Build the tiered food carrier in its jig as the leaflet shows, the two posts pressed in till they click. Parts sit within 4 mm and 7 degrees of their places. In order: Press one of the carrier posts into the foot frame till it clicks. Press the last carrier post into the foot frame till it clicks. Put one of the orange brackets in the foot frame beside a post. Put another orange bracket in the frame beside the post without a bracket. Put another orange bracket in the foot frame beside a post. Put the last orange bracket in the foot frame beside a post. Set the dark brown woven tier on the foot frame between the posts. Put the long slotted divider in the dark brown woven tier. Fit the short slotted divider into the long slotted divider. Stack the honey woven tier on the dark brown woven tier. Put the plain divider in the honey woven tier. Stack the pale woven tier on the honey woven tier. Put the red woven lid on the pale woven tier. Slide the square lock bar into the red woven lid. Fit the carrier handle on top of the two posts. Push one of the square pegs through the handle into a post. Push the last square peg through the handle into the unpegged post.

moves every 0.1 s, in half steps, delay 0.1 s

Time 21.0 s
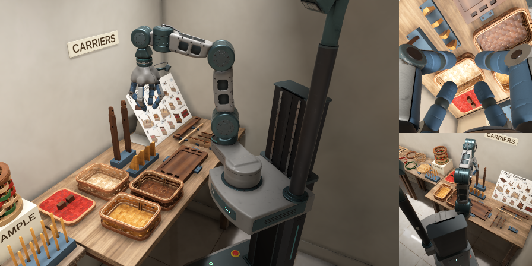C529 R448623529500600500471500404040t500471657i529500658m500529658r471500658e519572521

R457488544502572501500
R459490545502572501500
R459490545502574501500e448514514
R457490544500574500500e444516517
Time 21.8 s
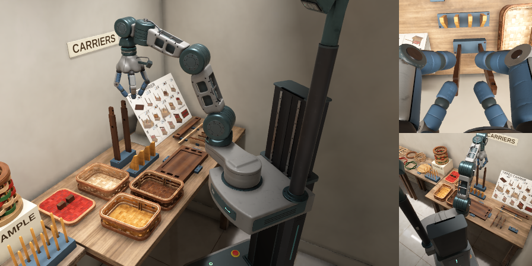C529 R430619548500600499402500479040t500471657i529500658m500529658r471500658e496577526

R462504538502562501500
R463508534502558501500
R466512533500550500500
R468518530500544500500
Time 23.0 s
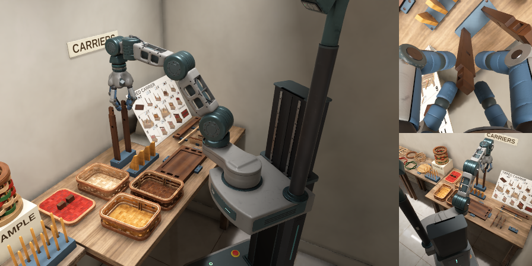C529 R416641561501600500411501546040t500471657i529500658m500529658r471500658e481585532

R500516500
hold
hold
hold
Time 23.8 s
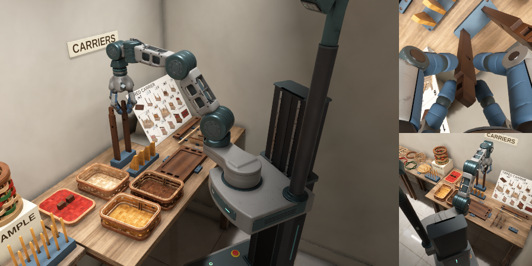C529 R416644561499600500411499546032t500475658i526500658m500526658r474500658e482584532

Rt500505500i495500500m500495500r505500500
Rt500505500i495500500m500495500r505500500
Rt500500499i495500500m500499500r505500500
Rt500500499i495500500m500500499r505500500
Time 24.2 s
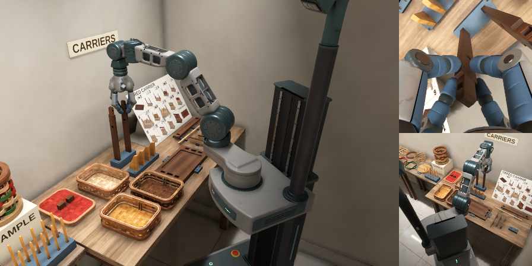C529 R416644561499600500411499546025t500479658i520500658m500523658r480500658e483584532

Ri495500500r505500500
Ri495500500r505500500
Ri495500500r505500500
Ri495500500r505500500
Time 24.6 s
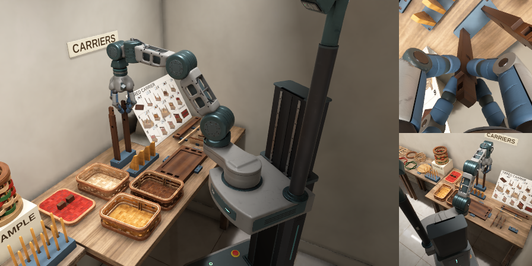C529 R416644561499600500411499546027t500478657i515500658m500523658r485500658e483584532

Rt500505498i492500496m500491497r508500496
R500498500t500517491i474500483m500473485r526500483
R500488500t500527483i460500467m500459471r540500467
R500474500t500530480i457500461m500456466r543500461
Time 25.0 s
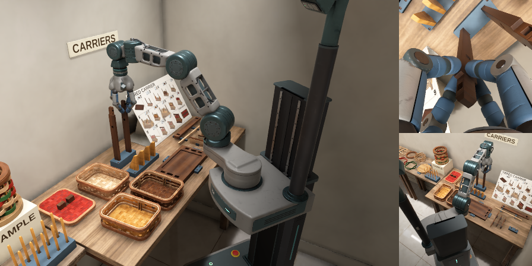C529 R416644561499600500411499546022t500480656i513500657m500521657r488500657e483584532

R501460498i458500462r542500462
R501448498t500528482m500457467e484496487
R500440500e480498487
R503438499
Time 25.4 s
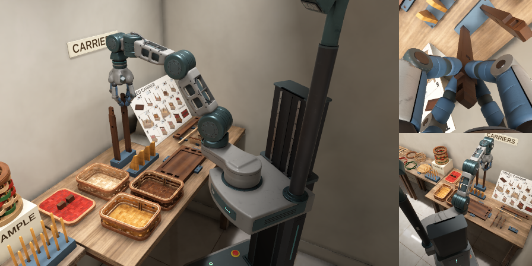C529 R416634561499600500411499546021t500481656i512500657m500521657r488500657e481584531

R525444507
R553450514
R582462518
R600478520
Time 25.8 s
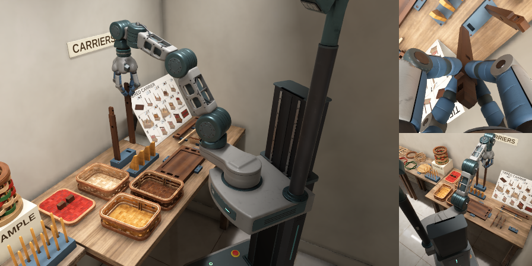C529 R424623563499600500411499546021t500481656i512500657m500521657r488500657e483582530

R609494521
R611508520e602472496
R608518517e603480494
R611524516
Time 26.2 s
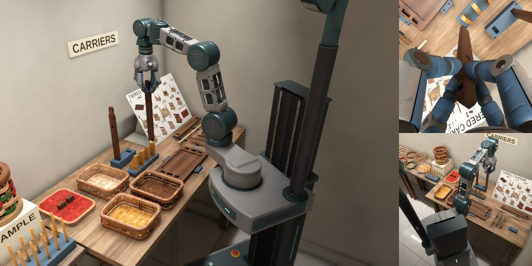C529 R447623567499600501411499546021t500481656i512500657m500521657r488500657e504574528

R608526512
R607526509
R609528510
R609528510e580498480
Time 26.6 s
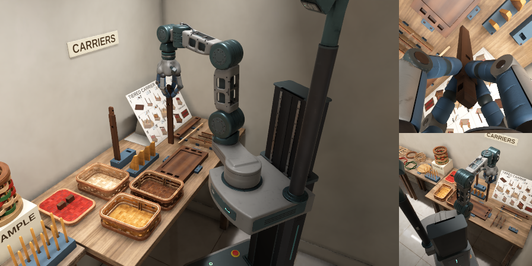C529 R470629569499600501411499546021t500481656i512500657m500521657r488500657e524572524

R603526510e573500482
R594524510
R571518507
R546512505
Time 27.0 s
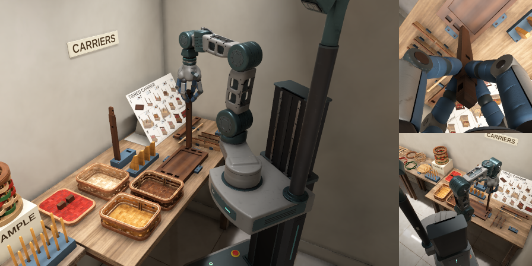C529 R491635571499600500411499546021t500481656i512500657m500521657r488500657e540572519

R523504503
hold
hold
hold
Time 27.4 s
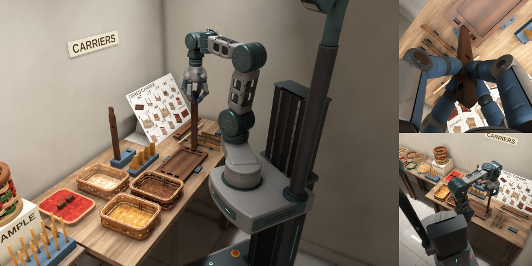C529 R495636572499600500411499546021t500481656i512500657m500521657r488500657e543572517

hold
hold
R495506502
R491512505500498500500t500527483i458500462r542500462
R494512504
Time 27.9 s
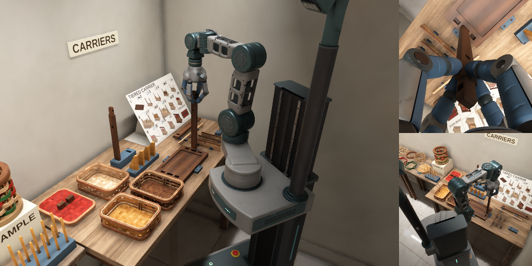C529 R495636572499600500411499546021t500481656i512500657m500521657r488500657e543572517

R499510502
R500510500
R500512500
R500514500
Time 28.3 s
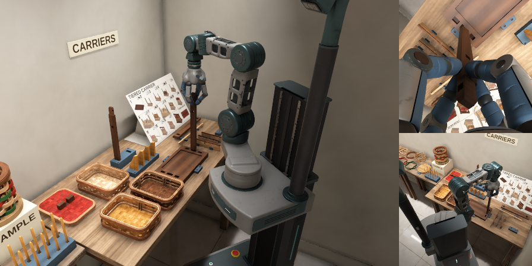C529 R494638572499600500411499545021t500481656i512500657m500520657r488500657e542572518

R500512500
R500508500
hold
hold
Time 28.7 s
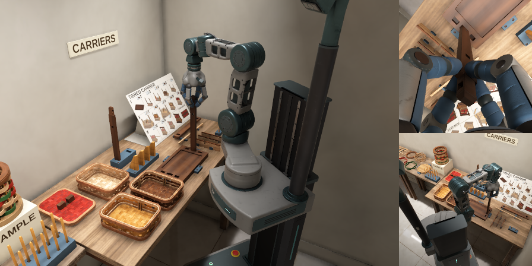C529 R494641573499600500411499545021t500481656i512500657m500521657r488500657e542572518

hold
R501508498
R503516499
R503520499
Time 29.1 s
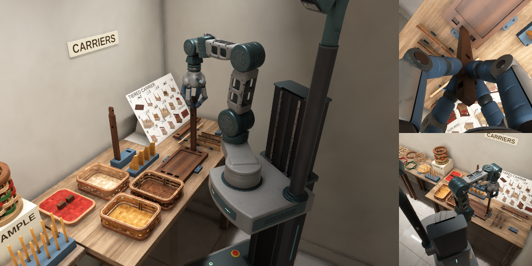C529 R494642572499600500411499545021t500481656i512500657m500521657r488500657e542572518

R503520497
R502524496
R498530499t500528482i458500463
R498536499
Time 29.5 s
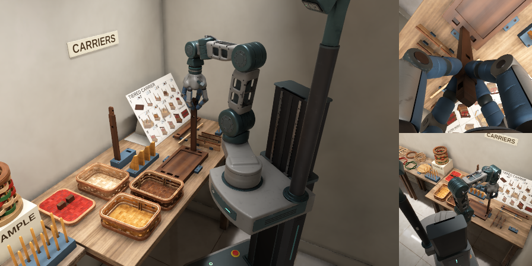C529 R495644572498600501411498545021t500481655i512500657m500520656r488500657e543572518

R498540499
hold
R497536501
R497528501
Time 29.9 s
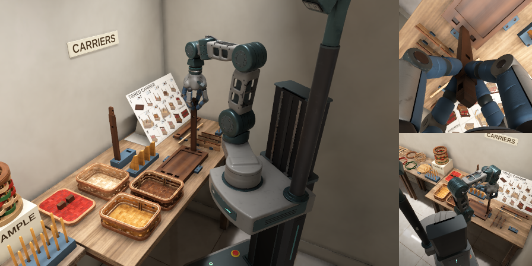C529 R495644572498600502411497545021t500481655i512500656m500520656r488500656e543572518

R498518499
R498510499
R498504499
hold
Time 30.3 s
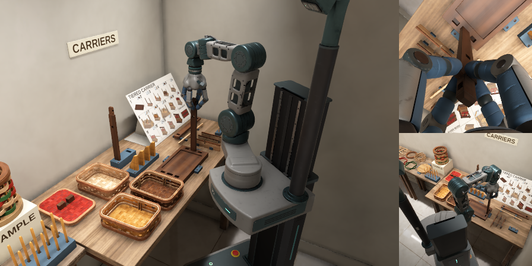C529 R495644572499600501411499545021t500481655i512500656m500520656r488500656e543572518

hold
R498504499t500522487i466500474m500466477r534500474
R498502499t500508496i487500493m500487494r513500493
Rt500499500i501500500m500501500r499500500
R498500499t500497500i503500500m500503500r497500500
R498488499t500495500i505500500m500505500r495500500
R498474499t500490501i517500500m500509500r484500500
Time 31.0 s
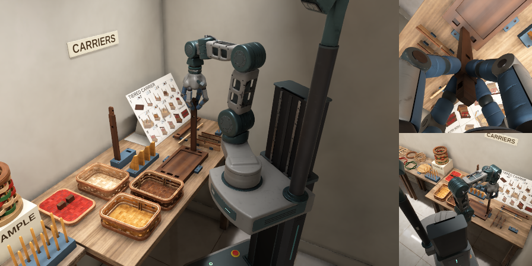C529 R495644572499600500411499545026t500478656i514500657m500523657r486500657e543572518

R500456500t500489501m500507500r484500500
R496442498t500495501i511500500m500503500r489500500
R482430490t500501501i504500500
R461424479
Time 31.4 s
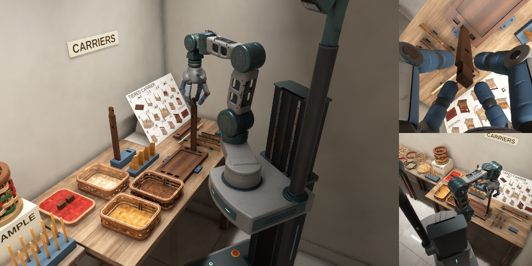C529 R494635572499600500411499545043t500468657i529500657m500530657r471500657e542572517

R437430468
R416442463498500499500
R401458461m500500501
R397470462
